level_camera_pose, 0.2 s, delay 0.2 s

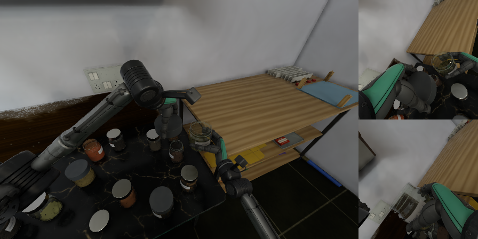R 84 424 380, -82 0 57, 57 -1 82, 87, tips 15 -6 124, 21 96 125, 4 95 126, -13 96 122, -28 91 109. L -34 311 338, 0 100 0, -26 0 -97, 86, tips 15 7 124, 21 -94 125, 4 -94 126, -13 -88 122, -28 -87 109. Base. Head 0 36. Camera 1337, 0 65 76, 100 0 0
R521606345418500557557499582087t500500500i500500500m500500500r500500500l500500500 L492578335500600500474500403086t500500500i500500500m500500500r500500500l500500500 B500500500 E500500

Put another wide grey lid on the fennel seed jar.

R513617335410501544544499590072t502546500i500469499m500484499r500494500l501499500 L511583334500600500487500401071t501456501i498535497m501517499r501505500
